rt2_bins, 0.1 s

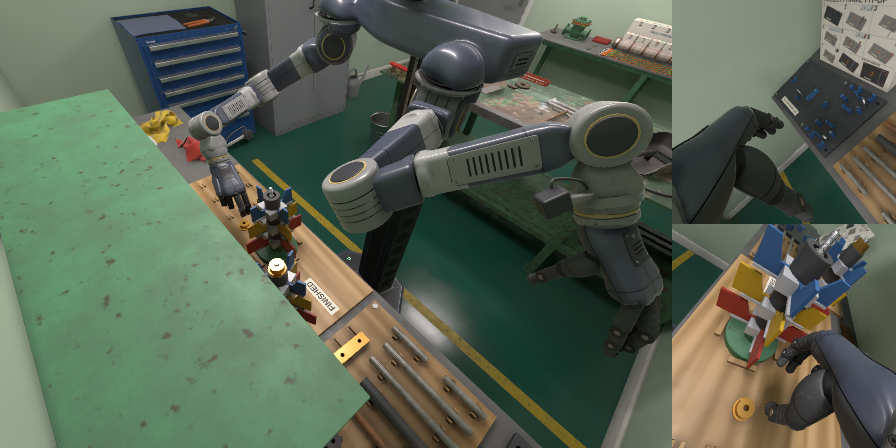R 459 -76 130, -4 1 -100, -3 100 1, 46, tips 15 16 124, 24 78 126, 6 77 125, -10 41 66, -21 39 59. L 179 620 423, 0 0 -100, 2 -100 0, 96, tips 15 12 123, 21 -106 124, 4 -106 125, -13 -107 122, -28 -104 102. Base. Camera 584 617 791, -38 -56 -74, -86 50 7

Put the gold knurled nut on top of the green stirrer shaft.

0 128 123 113 128 126 139 132 128 128 128 128 128 128 128 128 128 128 128 128 128 128 128 128 128 128 128 128 128 0 128 128 128 128 128 128 128 128 128 128 128 128 128 128 128 128 128 128
